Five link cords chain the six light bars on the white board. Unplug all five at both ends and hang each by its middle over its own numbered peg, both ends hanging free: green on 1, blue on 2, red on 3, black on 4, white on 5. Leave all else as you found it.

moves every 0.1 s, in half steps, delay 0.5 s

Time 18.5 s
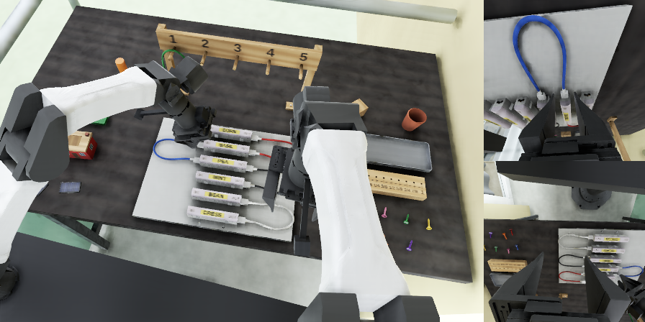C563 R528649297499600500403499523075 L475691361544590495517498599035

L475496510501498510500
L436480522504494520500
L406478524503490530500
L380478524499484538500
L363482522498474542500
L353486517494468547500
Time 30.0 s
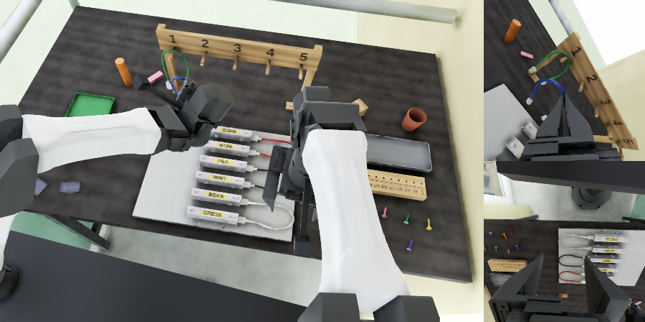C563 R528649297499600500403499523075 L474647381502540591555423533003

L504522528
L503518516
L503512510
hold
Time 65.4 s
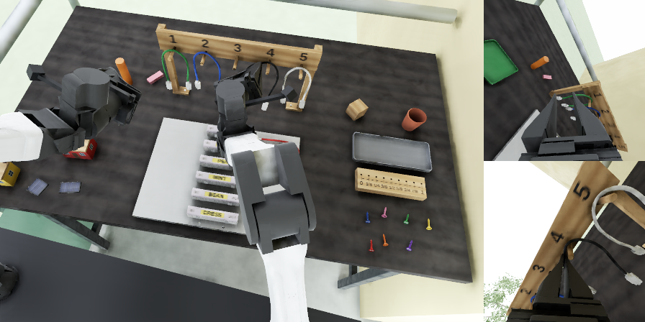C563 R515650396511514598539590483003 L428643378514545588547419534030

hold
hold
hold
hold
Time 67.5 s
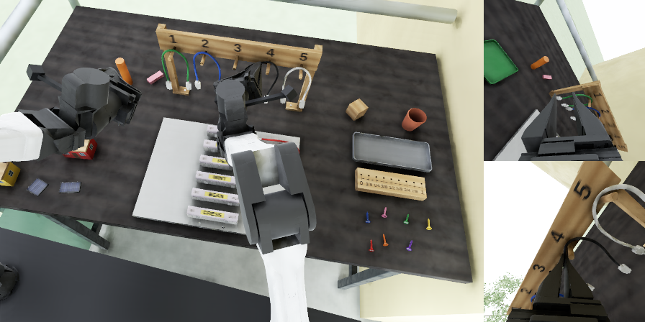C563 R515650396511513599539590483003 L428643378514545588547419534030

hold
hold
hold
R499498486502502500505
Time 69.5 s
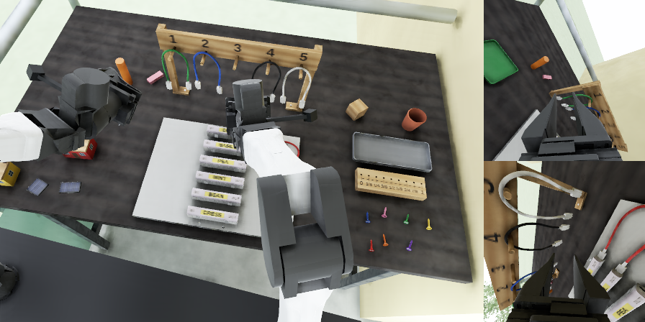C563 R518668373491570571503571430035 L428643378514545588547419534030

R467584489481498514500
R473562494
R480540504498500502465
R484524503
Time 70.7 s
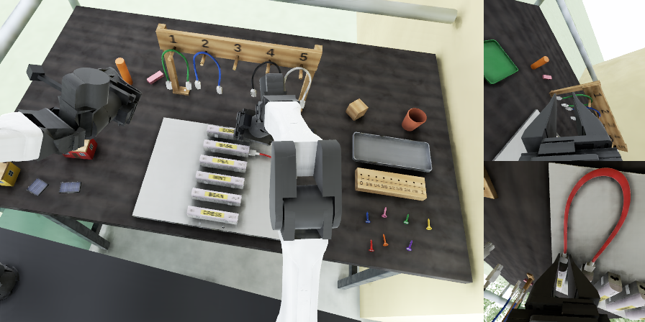C563 R515694366461587529485525404015 L428643378514545588547419534030

R635494484487518463500
R669486479488528457500
R687482476488538453500
R697478475490546453500
R683478476490544457500
R605478483496528474500
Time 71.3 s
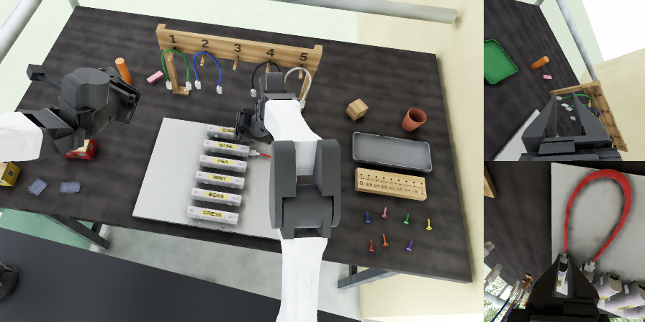C563 R517693367462588528487525404015 L428643378514545588547419534030

hold
hold
hold
hold
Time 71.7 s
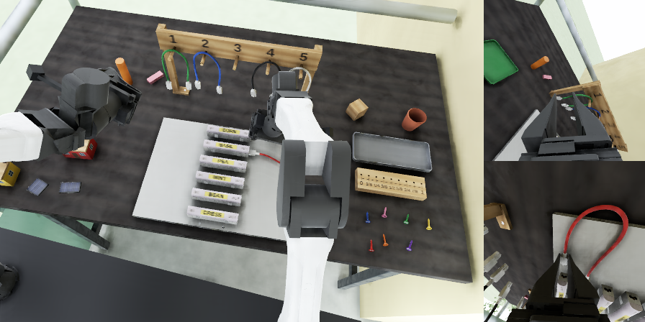C563 R535693365480594528478523405015 L428643378514545588547419534030

R487478493500498498520
R473474486498496498500
R454464480496496502500
R441458473493494511500
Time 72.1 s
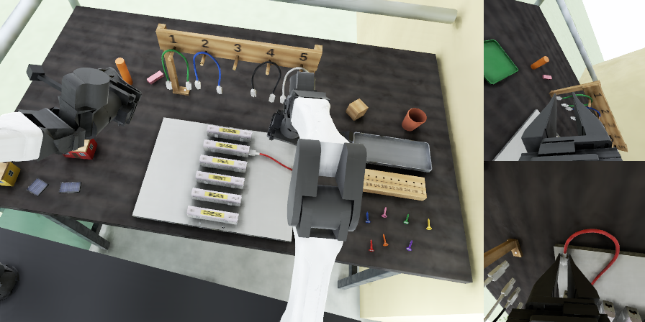C563 R543693363488595528473524407015 L428643378514545588547419534030

R421466463486488525500
R404478456479482538500
R398494455476478544500
R403502466480480544500
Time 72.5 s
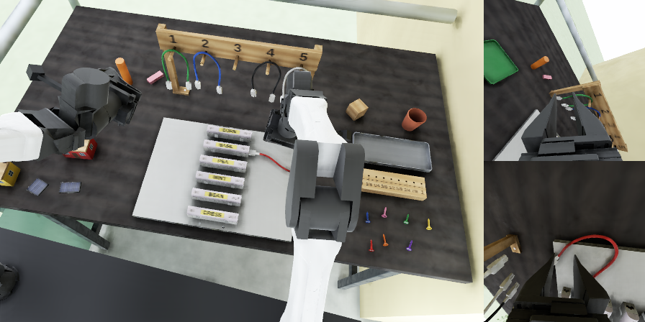C563 R540691362488596527475523406035 L428643378514545588547419534030

R421524489485486533500
R440544505490492521500
R461546511
R475538510496498504465
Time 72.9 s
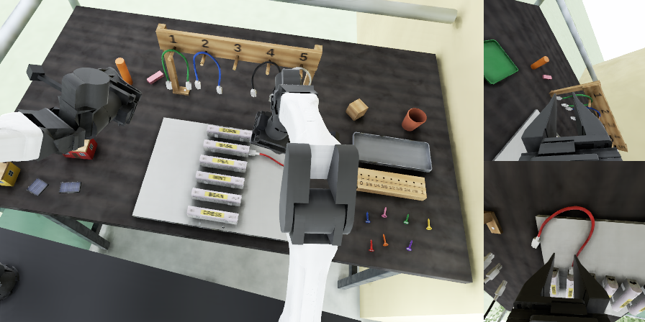C563 R527688355472595515479509403035 L428643378514545588547419534030

hold
R491512509
hold
hold
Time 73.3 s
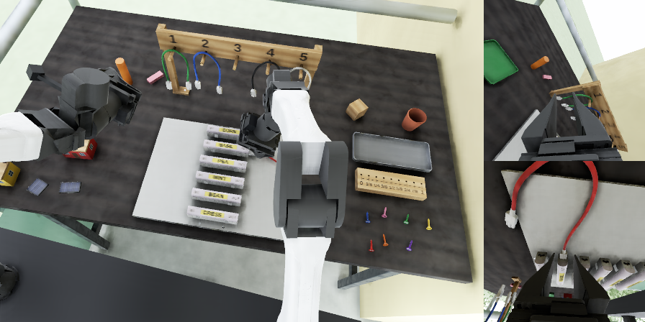C563 R515690354455589506485499401035 L428643378514545588547419534030

hold
R542494500499504488500
R592480496498508476500
R626476489497510464500
R655474483494516456500
R671478477492526451500
R678482473490534449500
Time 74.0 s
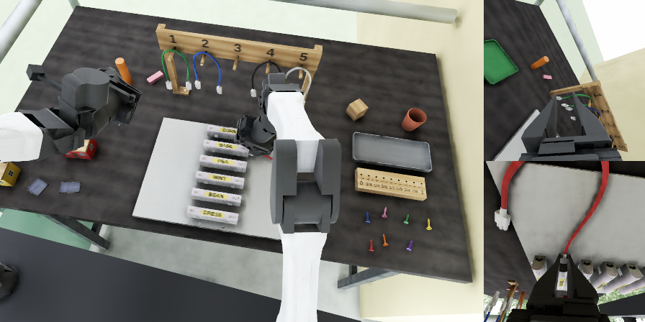C563 R514693354455589505486498401014 L428643378514545588547419534030

R674482471490534449500
hold
hold
hold
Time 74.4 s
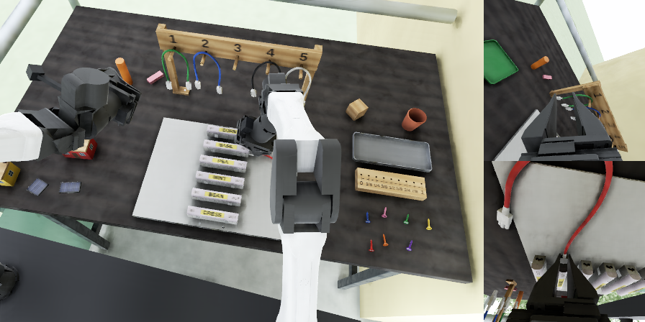C563 R516693354456590505487499401014 L428643378514545588547419534030

hold
hold
hold
R499482494498500496521
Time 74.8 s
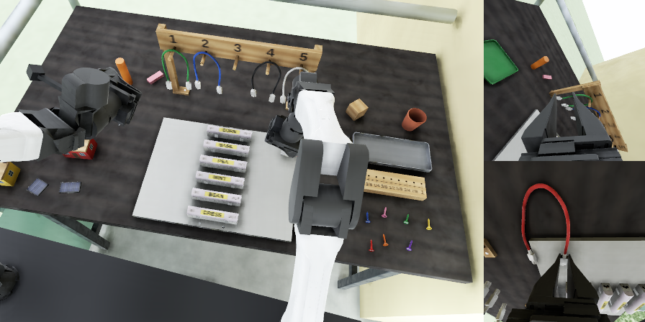C563 R539692353476597508471501404014 L428643378514545588547419534030

R502470496
R510454501500504498500
R523448510504510498500
R544466516504524496500
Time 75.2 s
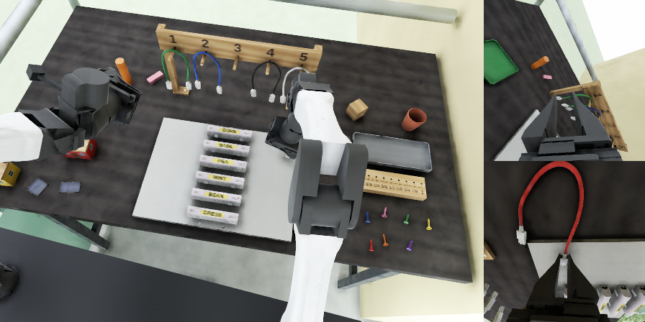C563 R539692352478597507472500404014 L428643378514545588547419534030

R566494516499538494500
R590514522499552492500
R600532523499560492500
R596538516497558494500
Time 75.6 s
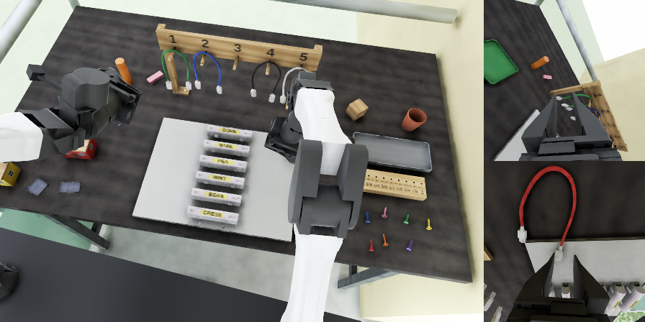C563 R540689350478598504471497404035 L428643378514545588547419534030

R581534509498550496500
R561526505498538496500
R542516502498526496500
R526512502498516498500
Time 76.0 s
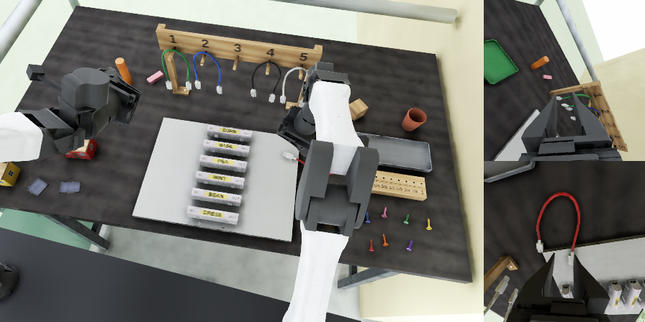C563 R550687354483598510451500413035 L428643378514545588547419534030

hold
hold
hold
R509510493498510500500
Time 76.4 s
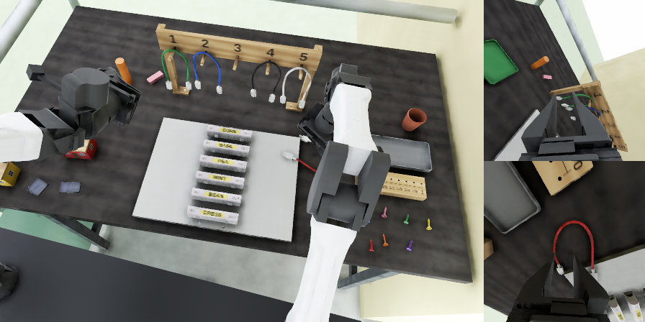C563 R562691356488598513429501429035 L428643378514545588547419534030

R513510491498520502491
R519506488500536504500
R523502482501550508500
R526504478501560510500
R526502480501562510500
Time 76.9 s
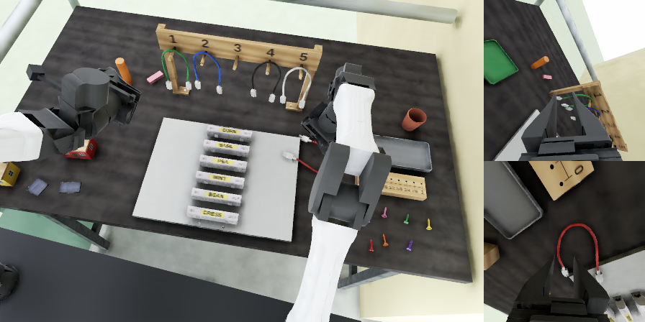C563 R564691357489598514427502432035 L428643378514545588547419534030

R523508486503556508500
R519516490503544506500
R511526493501528506500
R503530494500514504474
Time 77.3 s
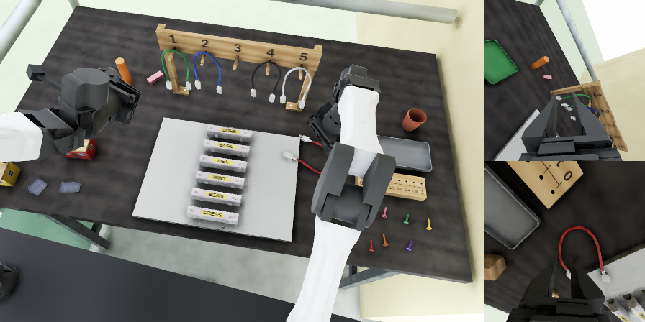C563 R567693356490598516416500445026 L428643378514545588547419534030

R500528496
hold
hold
hold
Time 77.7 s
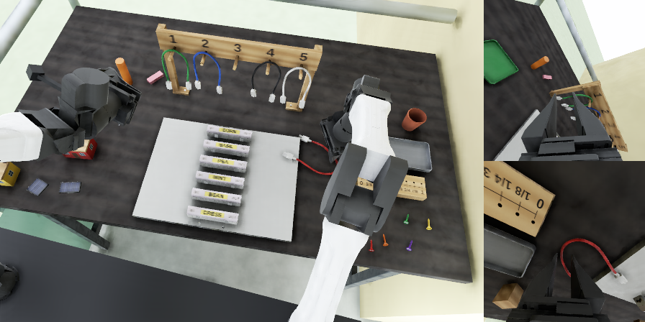C563 R570697351490598517403495475026 L428643378514545588547419534030

hold
hold
hold
hold
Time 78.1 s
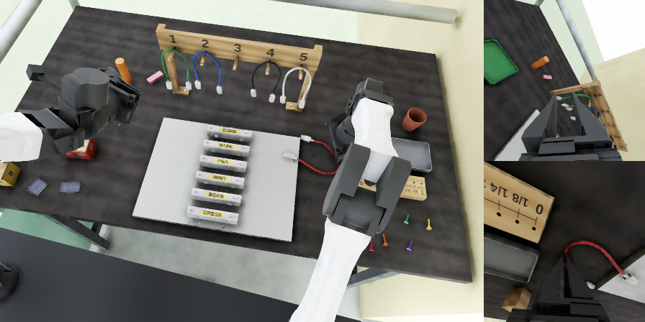C563 R572699352492598519402496481004 L428643378514545588547419534030

hold
hold
hold
hold
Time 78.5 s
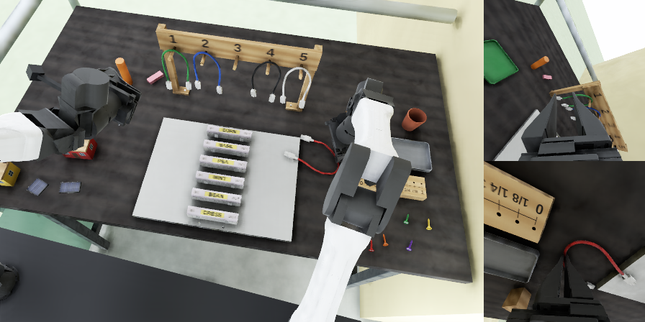C563 R572699352492598519402496481004 L428643378514545588547419534030

hold
hold
hold
R488500497500494500500
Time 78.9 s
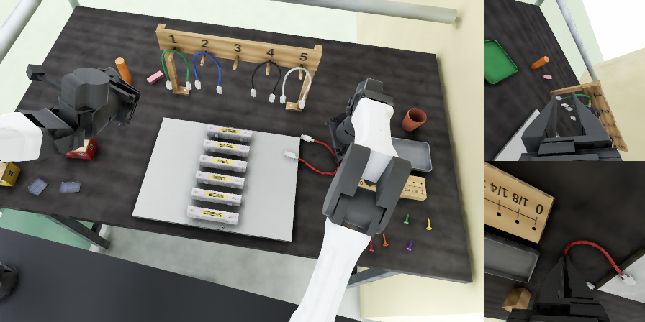C563 R572699352492598519402496481004 L428643378514545588547419534030

R484478505505486492500
R485458507510480481500
R481434514518474472500
R478410522527466462500
R476392528534460453500
